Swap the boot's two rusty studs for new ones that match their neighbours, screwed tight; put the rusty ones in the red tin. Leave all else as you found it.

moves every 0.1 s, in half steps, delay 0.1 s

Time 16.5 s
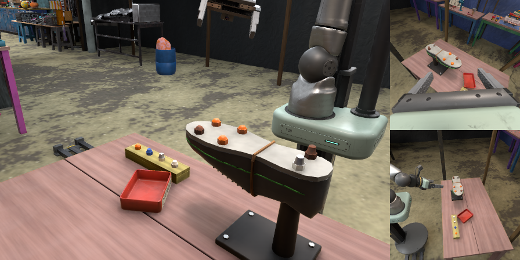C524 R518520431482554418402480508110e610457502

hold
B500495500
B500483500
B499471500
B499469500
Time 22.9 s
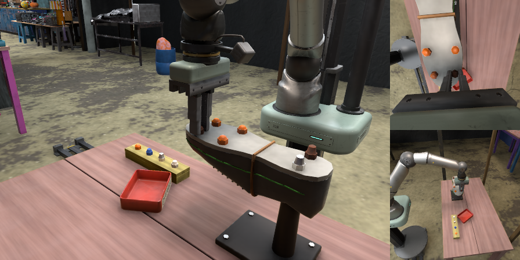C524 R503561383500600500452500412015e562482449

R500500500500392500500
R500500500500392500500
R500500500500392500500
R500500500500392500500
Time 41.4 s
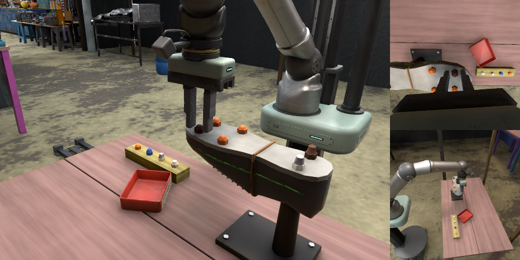C524 R503560383500600500418500558027e538485465

R501504502500524500500
R501504502500570500500
R500502500500600500500
R502502499500608500500
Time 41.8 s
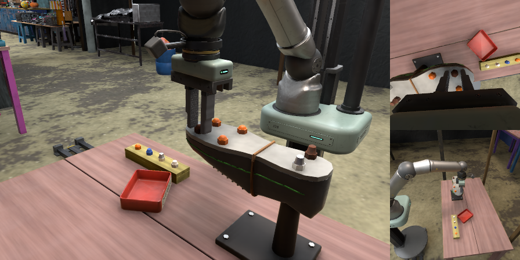C524 R503561383500600500461500592027e540484464

R500502500500610500500
R500502500500610500500
R500502500499610498500
R500500500499608498500
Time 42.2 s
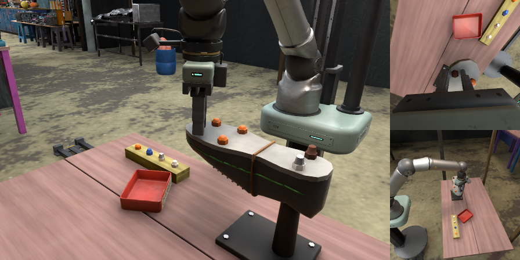C524 R503561383500600499533501594027e545482461

R500500500502608499500
R499500498502610499500
R500500500500610500500
R500500500500610500500
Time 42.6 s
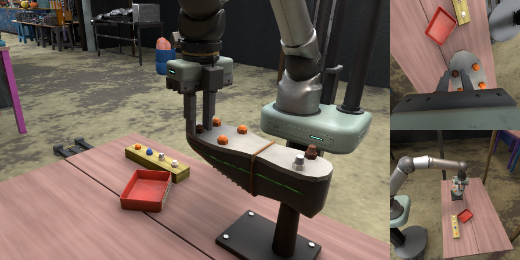C524 R503561383500600500592500539027e549482458

R502500499500610500500
R500500500500608500500
R500500500500608500500
R500500500500610500500
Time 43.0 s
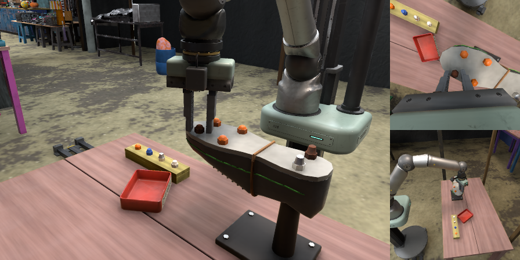C524 R503561383500600499591500458027e554481455

R500500500499610498500
R500500500499610498500
R500500500502610499500
R502500499502610499500
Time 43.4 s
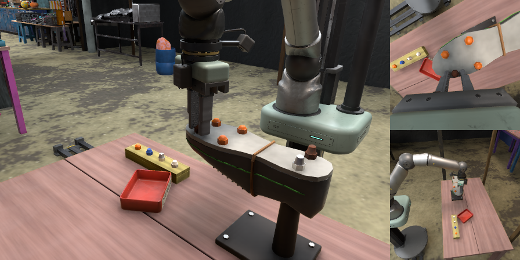C524 R504561383500600500519500402027e558481452

R500500500500608500500
R498500501500608500500
R500500500500610500500
R500500500500610500500
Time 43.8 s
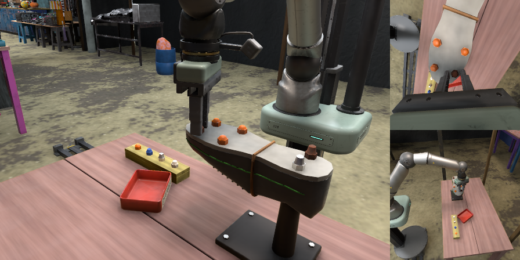C524 R503561383500600500440500420027e562482449

R500500500500610500500
R500500500500610500500
R500500500500610500500
R500502500500610500500
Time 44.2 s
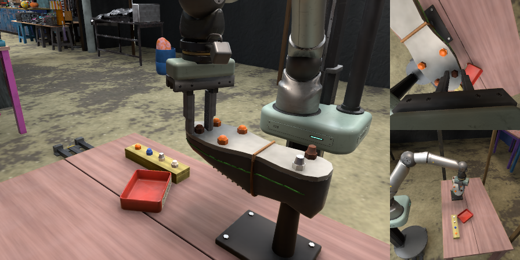C524 R503561383500600500402500481027e566483445

R500502500500608500500e524512479
R500500500500608500500
R500500500500584500500
R500500500500540500500
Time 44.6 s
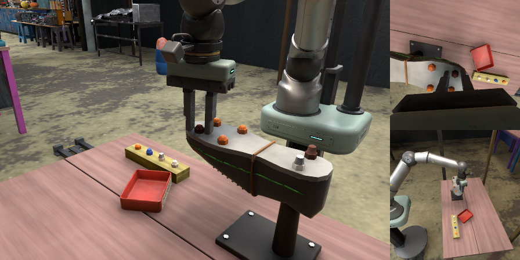C524 R503561383500600500416500554027e570486441

R500498500500510500500
hold
R500500500
R500502500500500500473
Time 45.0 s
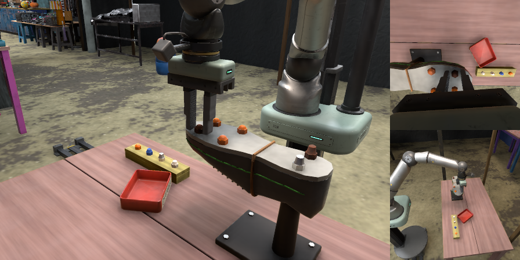C524 R503561383500600500418500558027e571486441

hold
R500500500
hold
R500500500500474500500
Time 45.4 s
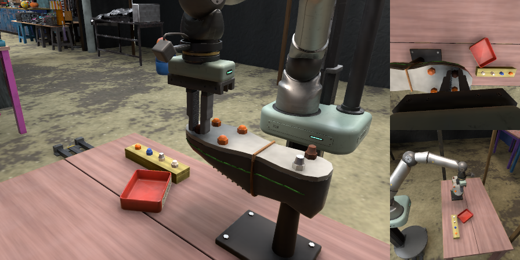C524 R503561383500600500419500558015e571486441

R500500500500430500500
R500498500500400500500
R500498500500392500500
R500498500500390500500
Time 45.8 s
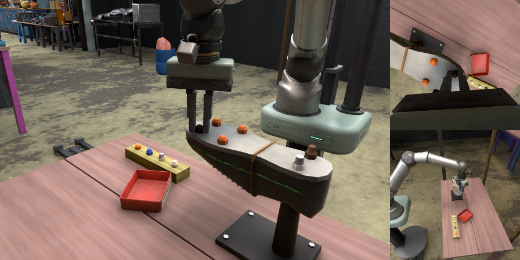C524 R503561383500600500400500496015e567484444

R500498500500390500500
R500498500500390500500
R500498500500390500500
R500498500500390500500
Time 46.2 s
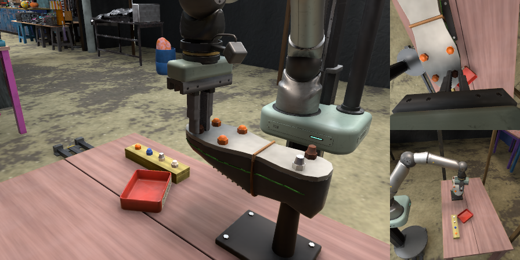C524 R503561383500600500436500423015e563483448

R500498500498390501500
R500498500498390501500
R500498500500390500500
R500498500500392500500
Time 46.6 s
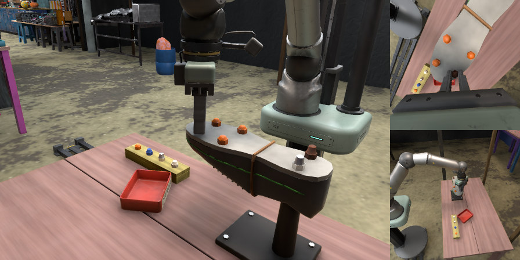C524 R503561383500600500525500403015e559482451

R500498500500392500500
R500498500500390500500
R500498500500390500500
R500498500498390501500
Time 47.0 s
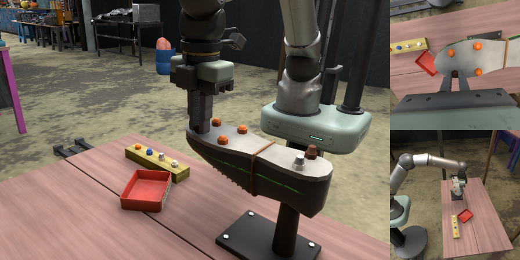C524 R503561383500600500589500454015e555481454

R500498500498390501500
R500498500500390500500
R500498500500390500500
R500498500500390500500
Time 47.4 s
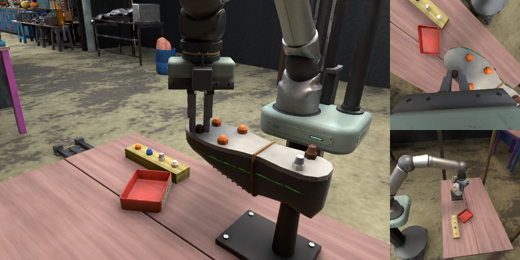C524 R503561383500600500594500535015e551482457

R500498500500392500500
R500498500500392500500
R500498500500390500500
R500498500500390500500
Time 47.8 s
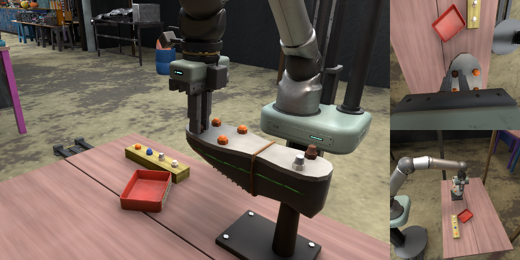C524 R503561383500600500537500593015e546482460

R500496500499390498500
R500496500499390498500
R500496500498390501500
R500494500498390501500
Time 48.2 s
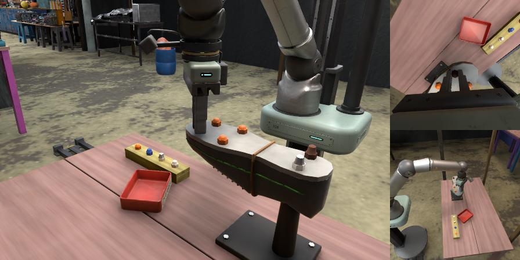C524 R503561383500600500465500594015e541484463

R500494500500390500500
R500494500500416500500
R500494500500460500500
hold
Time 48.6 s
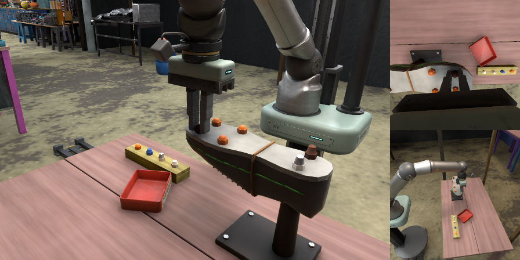C524 R503561383500600500418500558015e538486465

hold
R500494500500500500512
hold
R501498502500500500500
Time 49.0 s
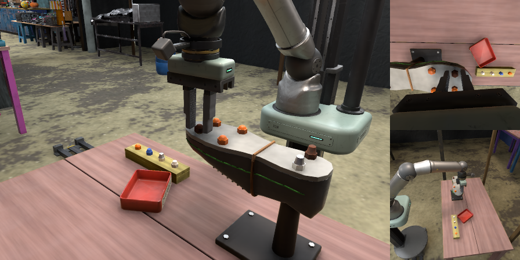C524 R503560383500600500418500558027e538485465

hold
R500502500500508500500
R500502500500546500500
R502502499500588500500
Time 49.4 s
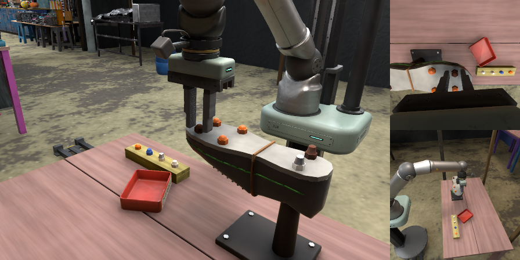C524 R503560383500600500428500569027e539485465

R503502501500606500500
R500502500500610500500
R500502500500610500500
R500502500499610498500
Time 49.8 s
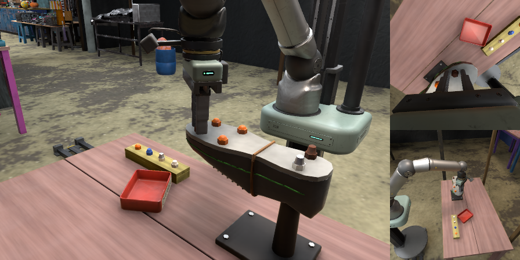C524 R504561383500600499512501599027e544483462

R500502500499610498500
R500500500502610499500
R500500500502610499500
R500500500500608500500
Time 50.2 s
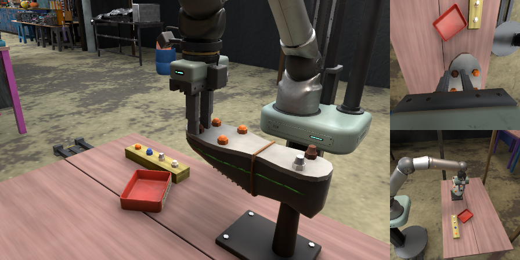C524 R503561383500600500582500557027e548482459

R500500500500608500500
R500500500500610500500
R500500500500610500500
R500500500500610500500
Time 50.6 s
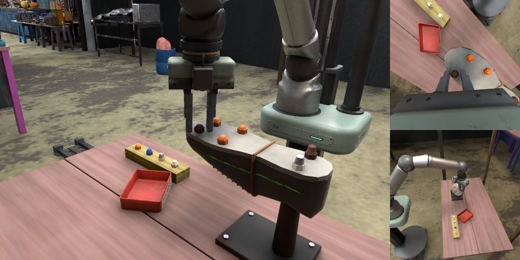C524 R503561383500600499599500487027e553481456

R500500500502608499500
R500500500500608500500
R500500500500610500500
R500500500499610498500
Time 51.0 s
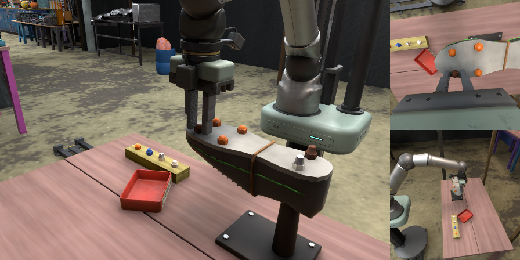C524 R503561383500600500557500418027e557481453

R500500500499610498500
R500500500500610500500
R500500500500610500500
R500502500500608500500
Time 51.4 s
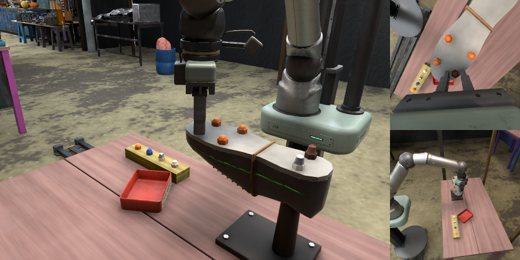C524 R503561383500600499467499406027e561482450

R500500500502608499500
R500500500500610500500
R500500500500610500500
R500500500500608500500
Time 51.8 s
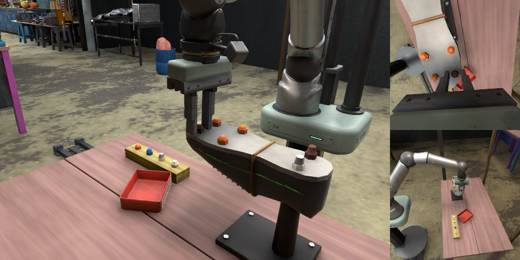C524 R503561383500600500412500452027e565483447

R499500498500608500500
R500500500500610500500
R500500500500610500500
R500500500500602500500
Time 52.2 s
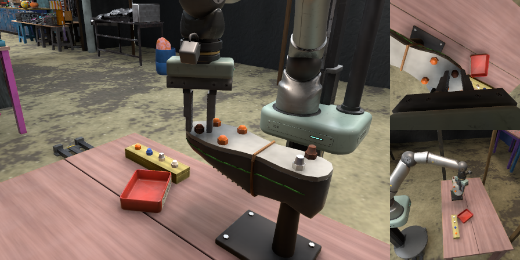C524 R503561383500600500406500533027e569485443

R501500502500564500500
hold
R500500500
hold
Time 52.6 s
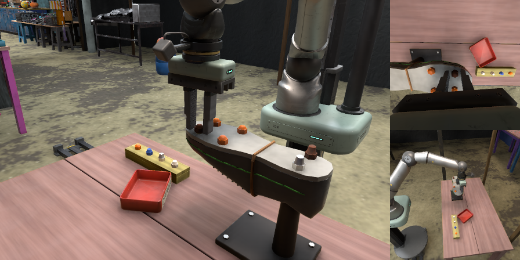C524 R503561383500600500418500558027e570485442

R500500500500500500473
hold
hold
hold
R500500500500492500500
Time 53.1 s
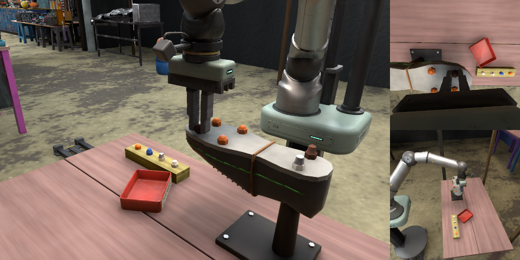C524 R503561383500600500419500558015e570485442

R500500500500454500500
R500500500500412500500
R500500500500394500500
R500500500500390500500
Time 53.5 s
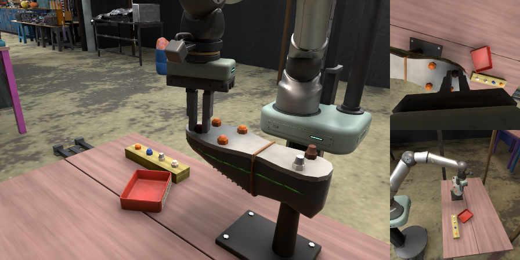C524 R503561383500600500401500517015e567484444

R500500500500390500500
R500500500500390500500
R500500500500390500500
R500500500500392500500
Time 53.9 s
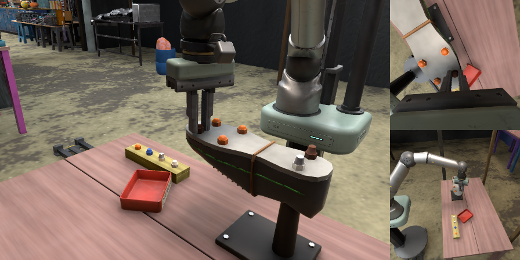C524 R503561383500600500422500437015e563483448

R500500500500392500500
R500500500500390500500
R500500500500390500500
R500500500500390500500
